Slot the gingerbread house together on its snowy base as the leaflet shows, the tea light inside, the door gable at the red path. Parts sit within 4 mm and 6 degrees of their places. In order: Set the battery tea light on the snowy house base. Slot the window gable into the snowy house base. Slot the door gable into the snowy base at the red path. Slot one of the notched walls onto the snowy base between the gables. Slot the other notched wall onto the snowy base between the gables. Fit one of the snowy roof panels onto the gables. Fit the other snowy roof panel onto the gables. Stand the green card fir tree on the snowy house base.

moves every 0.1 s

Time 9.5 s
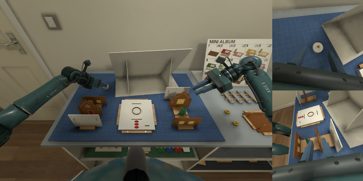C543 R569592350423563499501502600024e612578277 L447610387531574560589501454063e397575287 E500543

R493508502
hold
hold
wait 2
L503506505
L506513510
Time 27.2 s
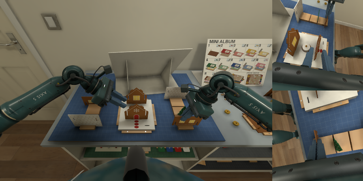C543 R551606322466594498501502600002e619575269 L488590330573569500500500400024e392572285 E500543

R495475503500515499500 L466489516499501510500
R493476505500518499500 L459493521499501512500
R490477506500519500500 L455499524499500513500
R487477508501519500500 L454503526499500514500
R486478509501520499500 L455508526499500514500
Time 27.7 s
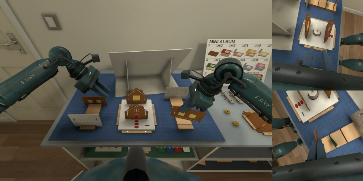C543 R547594325467594509532502595002e617573274 L467587341557582499500498400024e390563287 E500543

R484480510501520499500 L456512527499500514500
R483482511501520500500e488492521 L458517526499500514500
R481484512501519500500e487492522 L467522523499501513500
R481486513500519500500e485488524 L476525518499501511500
R480488513500520500500e484486524 L488524511500500508500
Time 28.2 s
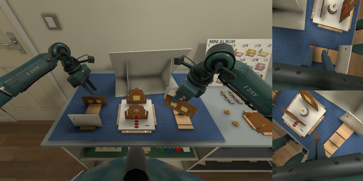C543 R538584330473594521562501578002e610569286 L448596353537593496500496400024e392560291 E500543

R479488514501520500500e484482524 L497518505
R478490514501520500500e483484523 L501510501
R479491514501520500500e480482523 L500504500500500501500
R479493514501520500500e481482521
R478494515501520500500e479480521
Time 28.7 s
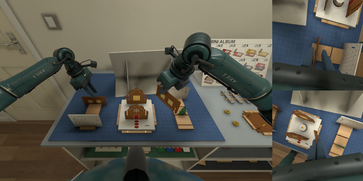C543 R527579337483594530586500551002e601560298 L447601355533594496500496400024e394561292 E500543

R478497515500520500500e476482520
R478498515501520499500e475481519
R478500514501519499500e474483517
R479502514501519500500e475488514
R482507512501518500500e477491511
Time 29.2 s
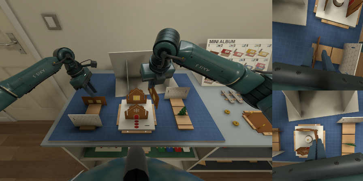C543 R516579345495594535598499518002e588552307 L447601355533594496500496400024e394561292 E500543

R485510510501516500500e480490509
R490512507500511500500
R495513504500507500500
R498509501
hold
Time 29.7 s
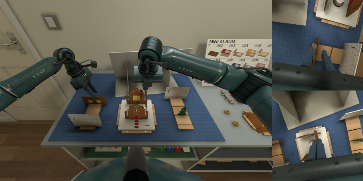C543 R511585348501593536600499500002e582550310 L447601355533594496500496400024e394561292 E500543

hold
hold
R501506501500500501500
R502511501499500501500
R502516501
R501517501
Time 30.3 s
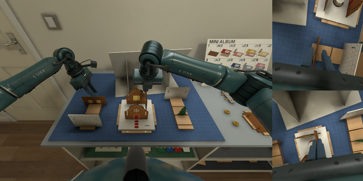C543 R512588349500594535600500500002e583553309 L447601355533594496500496400024e394561292 E500543

R500518501
R500515500
R500509500
R500503500
hold
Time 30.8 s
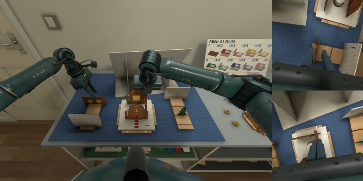C543 R512594349500594535600500500002e583555308 L447601355533594496500496400024e394561292 E500543

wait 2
R500501500
R500503500
R500505500
R500505500
R500505500
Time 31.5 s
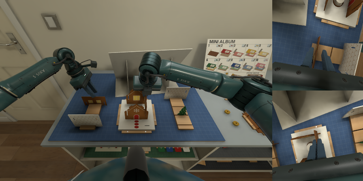C543 R512596349500594535600500500002e583556308 L447601355533594496500496400024e394561292 E500543

R500505500
R500506500
R500506500
R500506500
R500505500
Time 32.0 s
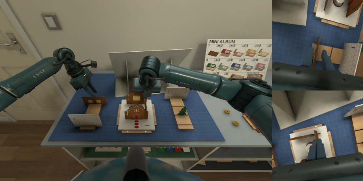C543 R512599349500594535600500500002e583558308 L447601355533594496500496400024e394561292 E500543

R500505500
R500506500
R500506500
R500505500
R500505500
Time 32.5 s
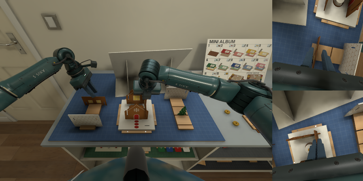C543 R512602349500594535600500500002e583559307 L447601355533594496500496400024e394561292 E500543

R500506500
R500506500
R500505500
R500505500
R500506500
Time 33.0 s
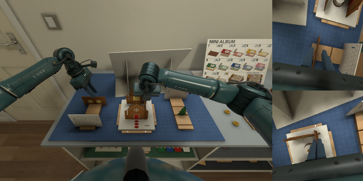C543 R512605349500594535600500500002e583560307 L447601355533594496500496400024e394561292 E500543

R500506500
R500506500
hold
hold
hold
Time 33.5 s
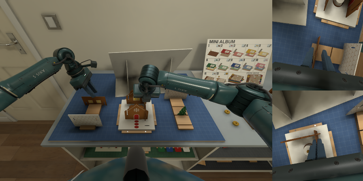C543 R512606349500594535600500500002e583561307 L447601355533594496500496400024e394561292 E500543

R500501500500500500512
R500500500 L501502500
L503510500
L506518500
L507521499500499500500
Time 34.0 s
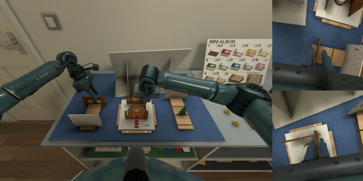C543 R512606349500594535600500500014e583561307 L449606355533594496500496400024e394563292 E500543

R500498500 L506518500500499500476
R500494498 L504511500
R500489496 L502505500
R500484494
R500482493
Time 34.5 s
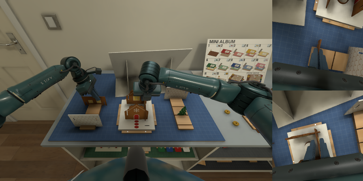C543 R512602347500593535600500500014e584560307 L450610355533594496501496400002e395565292 E500543

R500483494
R500487496
R500494497
R500498499
hold
hold
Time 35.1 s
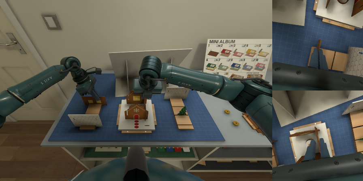C543 R512597345500594535600500500014e584557307 L450610355533594496501496400002e395565292 E500543

R503494500500496500510 L500490500500499500500
R507487501501492501500 L501480500500497500500
R513480502501488501500 L503474500500491500500
R519478503501485501500 L505475500500486500500
R524478505501482502500 L508475500500483500500
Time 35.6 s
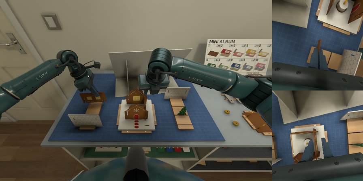C543 R517590346494593536599500516024e591554305 L451601355533594501512496401002e394562292 E500543

R528480507501481502500 L510476499500481501500
R530483509501481501500 L512478498501480501500
R531486509501481501500 L513479498501481501500
R533489510501481502500 L515481498500481500500
R534492510501481502500 L517482498500481500500
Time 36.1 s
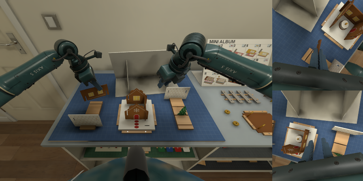C543 R532581350480592533588502548024e607550296 L458590354530595513545498411002e394558293 E500543

R534495510501481501500 L518483498500480500500
R533497511502480501500 L518485497500480501500
R533500511502480502500 L519487497500481501500
R534502511502481502500 L521488497500481501500
R534504511501481501500 L522490497501480500500
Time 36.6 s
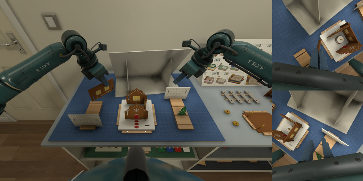C543 R550580356467591526566502575024e616550287 L468582352523595523573499432002e399556298 E500543

R533506511501481501500 L522491496501480500500
R532509511502480502500 L522493496500481500500
R532511511502481502500 L523494496500481501500
R532513511502481501500 L523497496500480501500
R530515510502481501500 L523500496500480501500
